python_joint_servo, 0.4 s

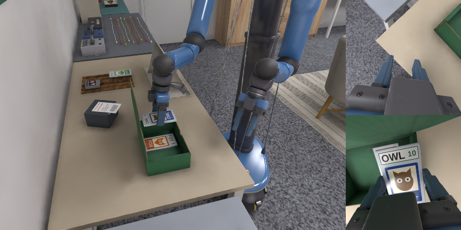R joints -16 31 72 -6 -97 50, 617 -86 912, 11 -8 -99, -58 -82 1, 79. L joints 3 -2 117 1 -85 -1, 519 232 942, 51 1 -86, 2 -100 0, 42. Torso joints 732. Base. Camera 1183 480 1492, -62 -53 -58, -64 76 -1
right.servo_j([-0.282, 0.533, 1.250, -0.113, -1.701, 0.877])
right.gripper.move(0.079)
left.servo_j([0.046, -0.039, 2.050, 0.018, -1.478, -0.025])
left.gripper.move(0.042)
torso.move(0.732)
base.move(0.000, 0.000, 0.000)

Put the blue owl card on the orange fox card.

right.servo_j([-0.327, 0.640, 1.067, -0.112, -1.626, 0.929])
right.gripper.move(0.075)
left.servo_j([0.044, -0.041, 2.053, 0.017, -1.478, -0.024])
